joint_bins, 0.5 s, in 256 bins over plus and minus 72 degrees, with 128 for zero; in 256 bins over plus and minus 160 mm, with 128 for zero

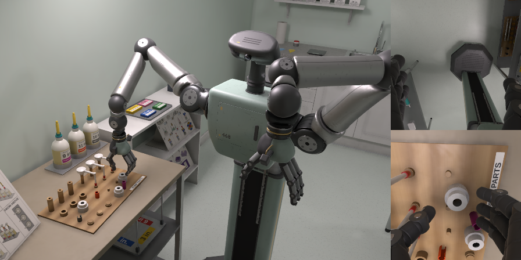R joints 26 120 -63 130 -47 3 -1, 229 -518 73, 0 3 -100, -33 94 2, 55, tips 0 -37 145, 23 35 147, 0 35 146, -23 36 147. L joints 163 34 -133 113 -78 54 -118, 425 234 420, 0 0 -100, 0 -100 0, 126, tips 0 76 145, 23 -74 147, 0 -74 147, -23 -74 147. Torso joints 715. Base. Camera 1174 481 940, -75 -49 -44, -56 82 5

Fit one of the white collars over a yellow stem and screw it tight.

124 118 122 121 133 122 125 81 128 135 128 128 120 128 128 121 128 128 120 128 128 128 128 128 128 128 128 255 128 128 128 128 128 128 128 128 128 128 128 128 128 128 128 128
